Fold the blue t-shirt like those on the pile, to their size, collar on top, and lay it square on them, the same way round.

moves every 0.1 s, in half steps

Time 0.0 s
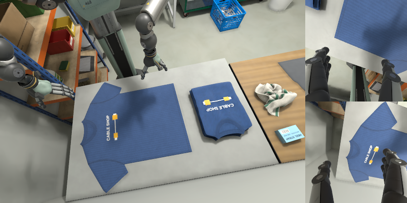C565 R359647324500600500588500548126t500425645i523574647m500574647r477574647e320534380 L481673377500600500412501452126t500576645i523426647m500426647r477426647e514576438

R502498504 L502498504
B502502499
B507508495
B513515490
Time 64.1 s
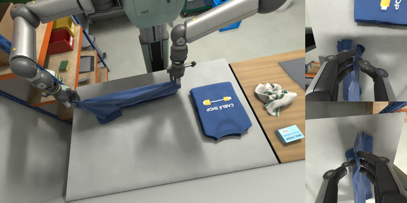C565 R365671330500600500483500599004t500491642i523511645m500512646r477510645e346586399 L513674359500600500517500401003t500509643i523493645m500488646r477491645e579570367

R502496504e500498500
Re501498497 L502498504
hold
hold
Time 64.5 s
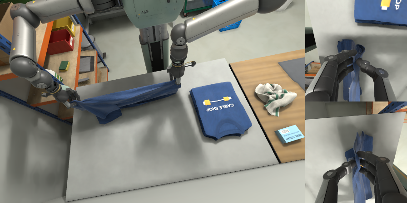C565 R365671331500600500483500599004t500491642i523511645m500512646r477510645e346586399 L513673360500600500517500401003t500509643i523493645m500488646r477491645e579570367

hold
hold
hold
Re501498497
Re501498497
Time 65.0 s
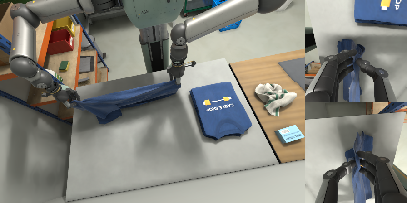C565 R365671331500600500483500599004t500491642i523511645m500512646r477510645e346586399 L513673360500600500517500401003t500509643i523493645m500488646r477491645e579570367

Re501498497
Re501498497
Re501498497
Re501498497
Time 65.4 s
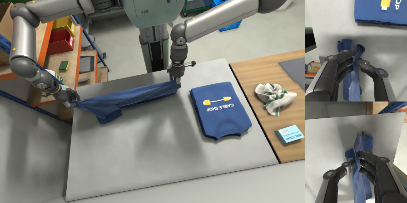C565 R365671331500600500483500599004t500491642i523511645m500512646r477510645e346586399 L513673360500600500517500401003t500509643i523493645m500488646r477491645e579570367

hold
hold
hold
Re501498497
hold
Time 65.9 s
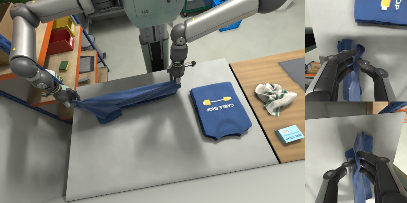C565 R365671331500600500483500599004t500491642i523511645m500512646r477510645e346586399 L513673360500600500517500401003t500509643i523493645m500488646r477491645e579570367

hold
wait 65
R508498510496500497500 L501496506
R504496516492500498500 L500496512
R496492523488500500500 L499494519
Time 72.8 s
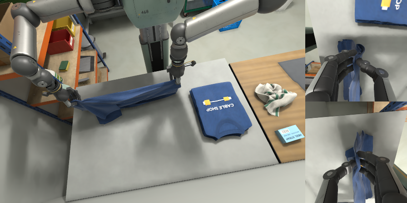C565 R366671332501600497483503598004t500491642i523511645m500512646r477510645e345587402 L513673360500600500517500401003t500509643i523493645m500488646r477491645e579570367

R494488531487500500500 L499492523
R496488534486500499500e487510564 L499492523
R498490533485500497500e492506564 L498492526
R497492531485500497500e494504565 L497494524
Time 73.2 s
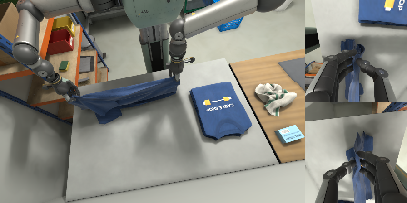C565 R364669338502599486483514598004t500491642i523511645m500512646r477510645e342589417 L512672365500600500517500401003t500509643i523493645m500488646r477491645e578569367

R498490526487502498500 L499494519
R499496519492500498500 L500498512
R502506504497500499500 L503508501
R504512491e499488478 L504516491
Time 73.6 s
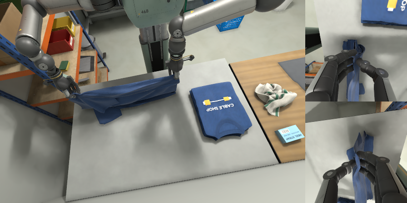C565 R364669341503598480484520597004t500491643i523510645m500512646r477510645e342590425 L512672367500600500517500401003t500509643i523493645m500488646r477491645e578570366

R506516485503500501500 L506518485
R504518486504500500500 L505520484
R504518486505500502500 L503520485
R504520486 L504520486
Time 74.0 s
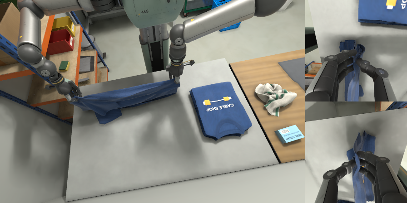C565 R364672338503598483484518597004t500491643i523510645m500512646r477510645e342588418 L512676364500600500517500401003t500509643i523493645m500488646r477491645e578573366

R505522484503500501500 L507524483
R506524481505500502500 L506526481
R507524480505500502500 L505526479
R506526478504500500500 L505526477501500502500
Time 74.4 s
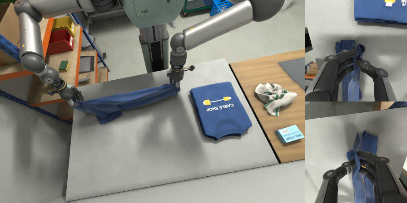C565 R365679333502599487483513598004t500491643i523510645m500512646r477510645e343588410 L513682359500600500517500401003t500509643i523493645m500488646r477491645e578577365

R505526477504500500500 L506528478503502501500
R506526478505500502500 L505528479
R506528478504500503500 L504528477500500500500
R505528477504500503500 L506528478501500502500
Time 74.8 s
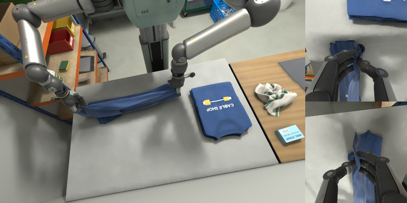C565 R366686327501600491483509598004t500491642i523510645m500512646r477510645e345588400 L514689353500600502516502401003t500509643i523493645m500488646r477492645e577581364

R506528474505500502500i500498500 L508528477503500501500
R506528474505500502500 L507528476
R506530474505500502500 L504530475
R506530474504500500500 L504528475501500502500
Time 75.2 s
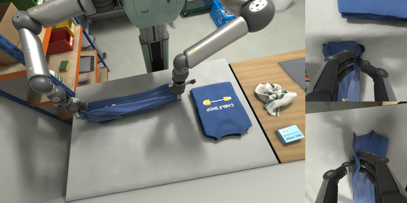C565 R367693321500600495483505598004t500491642i523510645m500512646r477510645e349589389 L515696347500600503516503401003t500509643i523493645m500488646r477492645e575586364

R508528473504500500500 L505528477503500501500e483514493
R508528473505500502500i500498499 L507526476
R507528471505500502500 L506526474501500502500
R507528471 L506526474503500501500
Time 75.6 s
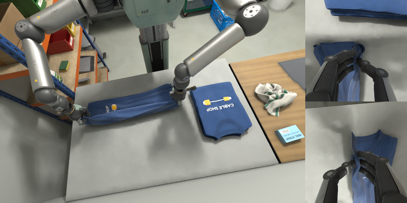C565 R368699315500600499483501599004t500491642i523510645m500512646r477510645e355591378 L516702342499600505516505401003t500509643i523493645m500488646r477492645e573589363

R507526471503500501500 L506524474503500501500
R505526472504500503500 L506522474503500501500
R506524474504500503500 L504522475503500501500
R508522473503502501500 L504522475503500501500
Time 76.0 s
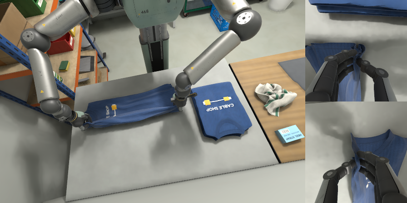C565 R369706308499600503483497599004t500491642i523510645m500512646r477510645e363595369 L517708335499600508516509402003t500509643i523493645m500488646r477492645e569593362

R507522471503502501500m500495499 L507520476503498501500
R507522471503500501500e549514455 L505520477
R506520474e547516456 L505518477501500502500
R507516476503500501500r500497499e548524462 L505516479503500501500
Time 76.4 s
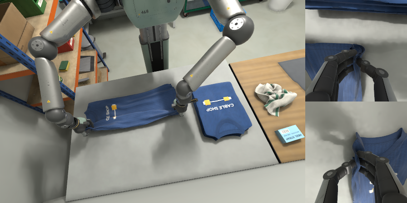C565 R370712301499600505483495598004t500491642i523510645m500512646r477510645e371598360 L518713329498599510517511402003t500509643i523493645m500488646r477492645e565596361

R506518478t500506498i500498499e550528462 L506514481
R506518478503500501500 L504514482
R505514479 L504512482501500502500
R505514484501500502500i500497499 L505512484503500501500
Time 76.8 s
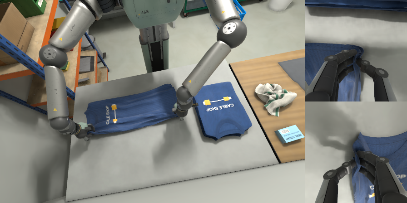C565 R371715296499600507484493598004t500491643i523510645m500513646r477510645e381603353 L518716325498599512517512402003t500509643i523493645m500488646r477492645e560600361

R503510485501500502500 L504510486
R505506488 L502506492
L504502498500500500500
hold
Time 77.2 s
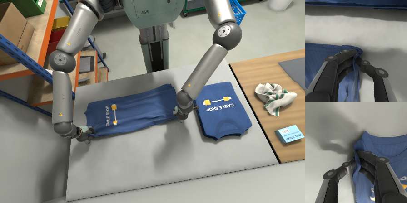C565 R372718292498600508483492598004t500491643i523510645m500513646r477510645e388607350 L519718322498599513516514402003t500509643i523493645m500488646r477492645e557601360

R500496504500500500500
hold
L503498501
hold
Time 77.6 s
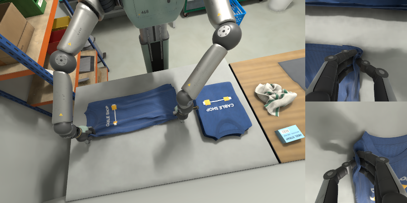C565 R372718292499600508483492598004t500491643i523510645m500513646r477510645e389608350 L519718322498599513516513402003t500509643i523493645m500488646r477492645e557601360

hold
hold
R503494510 L500498504
hold
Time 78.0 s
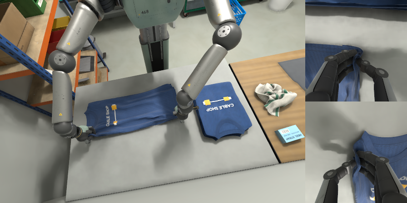C565 R372718292499600508483492598004t500491643i523510645m500513646r477510645e388607350 L519718322498599513516513402003t500509643i523493645m500488646r477492645e557601360

L502498504
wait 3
L502498504
hold
Rt500501499i500501500m500498499r500501500 Lt500498499i500498501m500503499r500499500
Rt500491501i500509501m500506500r500508501 Lt500509501i500489502m500494500r500490501
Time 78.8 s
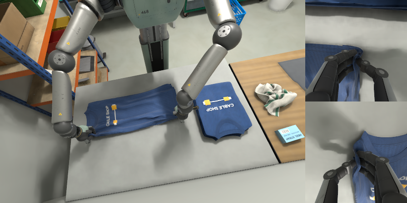C565 R372718292499600508483492598004t500491643i523510645m500513647r477510645e388607350 L519718322498599513516513402003t500509643i523492645m500488646r477491645e557601361

Rt500483502i500515501m500512500r500515501 Lt500518502i500483502m500487500r500483501
Rt500481502i500515501m500514500r500514501 Lt500519502i500483501m500486500r500484501
Rm500510500
Rt500492500r500505500
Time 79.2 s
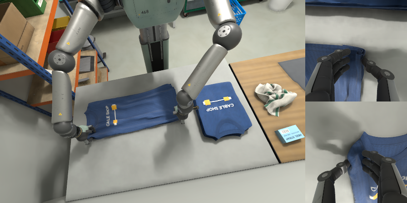C565 R372718292499600508483492598032t500475645i523525647m500525646r477524647e388607350 L519718322498599513516513402032t500525645i523476647m500475647r477476646e557601361

Rt500497500 Lt500503500m500498500
hold
R504496498498500501500 L503498496
R505494488496500500500 L504496486497500499500
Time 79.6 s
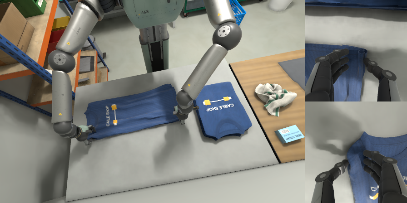C565 R372718292498600508483492598037t500472645i523527647m500527646r477526646e388607350 L519718322498599513516513402036t500528645i523474647m500473647r477474646e557602360

R506494481493500499500 L504496482495500498500
R506492481492500498500 L506494481493500499500
R506488485490500499500 L507492483493500499500
R506482490490500499500 L506488485493500499500
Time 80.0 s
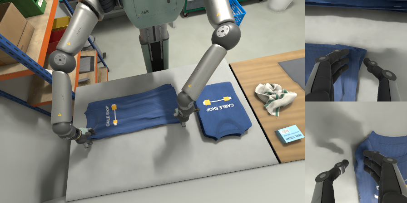C565 R373717287499600502483498599037t500472645i523527647m500527646r477526646e388606350 L520718316499600509517509402036t500528645i523473647m500473647r477474646e556601360

R506472494492500498500 L503482489493500499500
R507460496493500499500 L502476492493500499500
R506452499493500499500 L502468495493500499500
R507450501495500498500 L503458496493500499500
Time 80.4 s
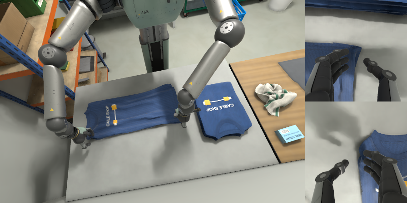C565 R374711285500600497483503599037t500472645i523527647m500527646r477526646e380600354 L520714314500600504517504401036t500528645i523473647m500473647r477474646e558597360

R505452504497502499500 L504456498
R504458507500506500500 L503456501496502500500
R505462509503508501500 L502460504496506500500
R508462514503510501500 L503464505497508499500
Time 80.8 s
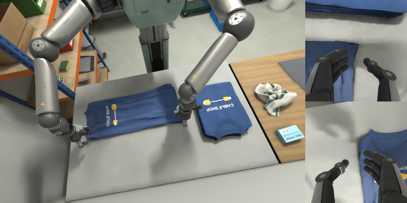C565 R375700286500600496487504599037t500472645i523527647m500527646r477526646e375595356 L521703313500600500515500401036t500528645i523473647m500473647r477474646e563590360

R507462521500510500500 L500466509500510500500e499470498
R509462525502508499500 L499464510500510500500
R508464527503508501500 L500462512500510500500
R512466530503508501500 L500466513500510500500
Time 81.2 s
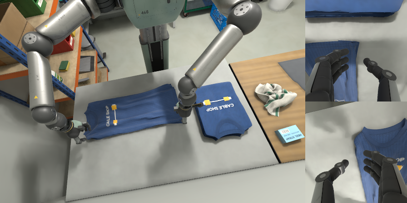C565 R376693290500600497494503600037t500472645i523527647m500527646r477526646e370591360 L520696314500600499507499400036t500528645i523473647m500473647r477474646e565584360

R512468534502508499500 L500468516500510500500
R511470537502508499500 L499470519500508500500
R510474540503508501500 L498470522500508500500
R513476541501508502500 L498472522500508500500
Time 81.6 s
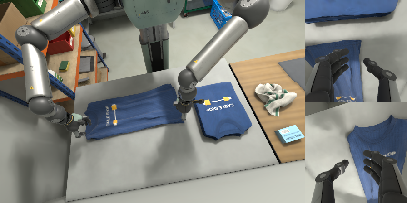C565 R378687296500600498500502600037t500472645i523527647m500527646r477526646e364588366 L520690317500600499501499400036t500528645i523473647m500473647r477474646e567578361

R513480541500508500500 L498476522502508499500
R512480543502508499500 L496476523502508499500
R511482542502506499500 L495478521500508500500
R510486540502506499500 L498482522500506500500
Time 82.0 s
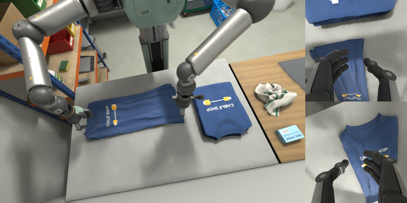C565 R381683306500600499506501600037t500472645i523527647m500527646r477526646e359587373 L518684322500600500494500400036t500528645i523473647m500473647r477474646e569575362

R508490536503506501500 L500482521500506500500
R508490532 L499484519500506500500
R505492522500502500500 L500492512
R503496510 L501496506
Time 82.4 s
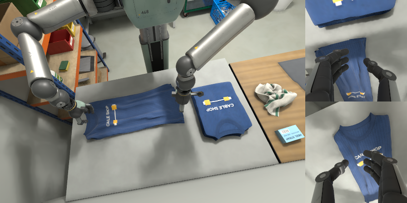C565 R382681313500600499509501600037t500472645i523527647m500527646r477526646e356587377 L518681325501600500490500400036t500528645i523473647m500473647r477474646e570572363

hold
hold
hold
hold
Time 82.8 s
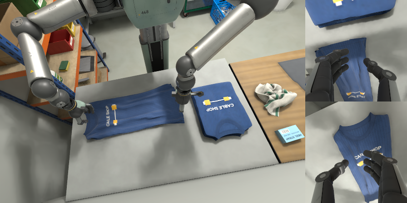C565 R382681313500600500509500600037t500472645i523527647m500527646r477526646e356587377 L518681325501600500490500400036t500528645i523473647m500473647r477474646e570572363

R502498504
R501498502
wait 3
R504498503
R506498499 B500500498
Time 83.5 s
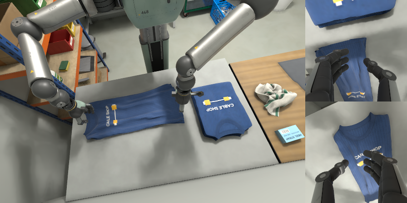C565 R382681313500600500509500600037t500472645i523527647m500527646r477526646e356587377 L518681325501600500490500400036t500528645i523473647m500473647r477474646e570572363

R510498497500498500500 B500500496
R511498496 B500500495
R515498494500498500500 B500500494
R518496490500496500500 B500500492
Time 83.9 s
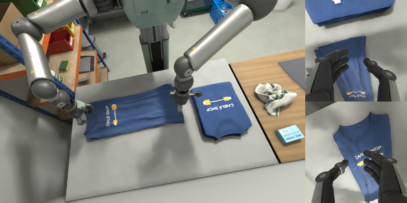C565 R383681312500600500509500600037t500472645i523527647m500527646r477526646e356587377 L516681325501600500489500401036t500528645i523473647m500473647r477474646e569572362

R521496489500496500500 B500500491
R523498488500496500500 B500500489
R526498486500494500500 B500500488
R530498484500494500500 B500500487
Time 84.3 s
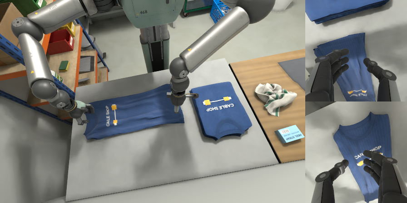C565 R383681312500600500509500600037t500472645i523527647m500527646r477526646e357587377 L511681324501600500485500401036t500528645i523473647m500473647r477474646e566572359

R531498481498494501500e522492470 B500500486
R532496480498494501500 B500500484
R536496478500494500500 B500500483
R539498476500492500500 B500500482
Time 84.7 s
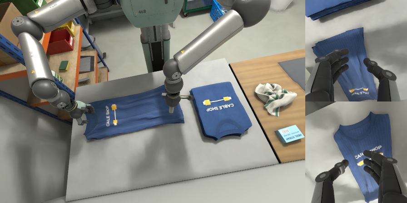C565 R383681312500600500509500600037t500472645i523527647m500527646r477526646e358586376 L505681323501600500480500402036t500528645i523473647m500473647r477474646e562572355

R541498475500492500500 B500500481
R542498477500492500500 B500500480
R543498474500492500500 B500500479
R546496472500490500500 B500500478
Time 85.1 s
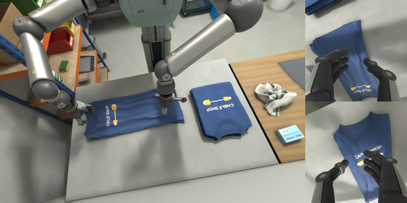C565 R383681312500600500509500600037t500472645i523527647m500527646r477526646e359586377 L497681322501600500474500403036t500528645i523473647m500473647r477474646e555572351

R546496472498490501500 B500500478
R548498471498492501500 B500500478
R550498470500492500500 B500500477
R549498469500490500500 B500500477
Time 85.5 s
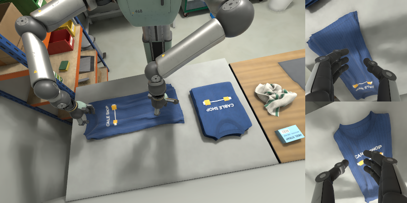C565 R384681312500600500509500600037t500472645i523527647m500527646r477526646e361586377 L488681321501600500468500405036t500528645i523473647m500473647r477474646e548572346

R551496468500490500500 B500500476
R552496469500490500500 B500500476
R552498469500490500500 B500500475
R552498469498490501500 B500500476
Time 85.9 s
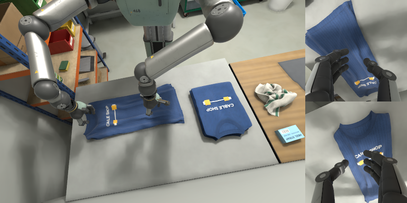C565 R384681311500600501508499600037t500472645i523527647m500527646r477526646e364587378 L479681321501600500461500408036t500528645i523473647m500473647r477474646e540572341

R552498469498490501500 B500500476
R550498470500490500500 B500500476
R550498470500490500500 B500500476
R550498470500490500500 B500500477
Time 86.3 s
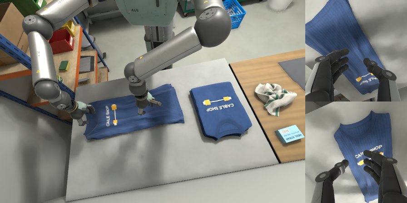C565 R384681311500600500508500600037t500472645i523527647m500527646r477526646e367587379 L468681322501600500454500411036t500528645i523473647m500473647r477474646e532572338

R550498470499490498500 B500500477
R549498473500492500500 B500500478
R547498474498492501500 B500500479
R546498472498490501500 B500500479
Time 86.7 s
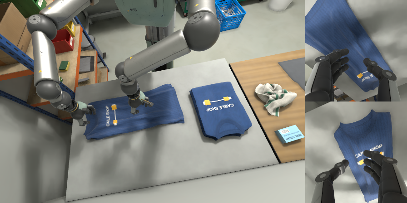C565 R385682311500600500508500600037t500472645i523527647m500527646r477526646e371588380 L459681323500600500448500415036t500528645i523473647m500473647r477474646e524572335

R543496474500492500500 B500500479
R542496477500492500500 B500500481
R540498478500492500500 B500500482
R537498480500494500500 B500500483
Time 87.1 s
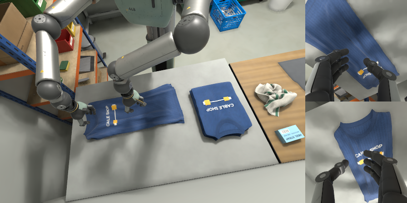C565 R385681311500600500508500600037t500472645i523527647m500527646r477526646e376588380 L452681325500600500443500418036t500528645i523473647m500473647r477474646e517572332

R535498481500494500500 B500500483
R532498483498494501500 B500500485
R530498484498494501500 B500500486
R526498486500494500500 B500500487
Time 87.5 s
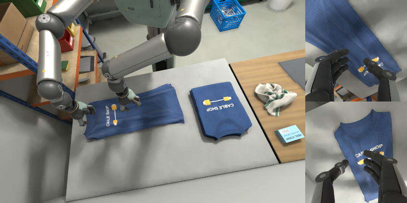C565 R385681311500600500508500600037t500472645i523527647m500527646r477526646e380588381 L447681326500600500440500420036t500528645i523473647m500473647r477474646e511572331

R525498487500496500500 B500500489
R524498489500496500500 B500500490
R519498492500496500500 B500500491
R515498494 B500500493
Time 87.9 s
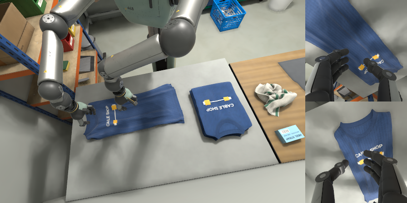C565 R385681310500600500508500600037t500472645i523527647m500527646r477526646e383589381 L442681328500600500437500422036t500528645i523473647m500473647r477474646e507572330

R514498497500498500500 B500500495
R509498500 B500500496
R507498501 B500500497
hold
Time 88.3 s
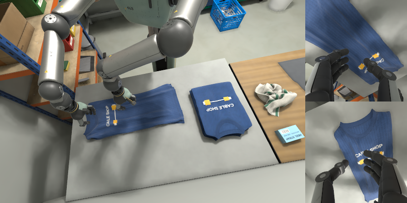C565 R385681310500600500508500600037t500472645i523527647m500527646r477526646e385589381 L441681328500600500436500423036t500528645i523473647m500473647r477474646e505572330

hold
hold
R504498516500506500500t500497500i500503500m500503500r500503500 L503500496500502500500t500503500i500498500m500498500r500497500
R508500527500512500500t500493500i500507500m500507500r500507500 L503502489500506500500t500506500i500494500m500494500r500494500
R509502534500514500500t500490500i500510500m500510500r500510500e469492519 L503504485500508500500t500509500i500491500m500491500r500491500
